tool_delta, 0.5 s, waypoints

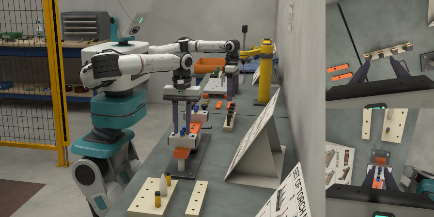R 64 483 1360, 0 100 0, -97 0 25, 32. L 345 511 1956, 0 100 0, -35 0 -94, 75. Base. Camera 649, 0 28 96, 100 1 0

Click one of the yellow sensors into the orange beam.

R501500487500500500500 L500500501 B500500500
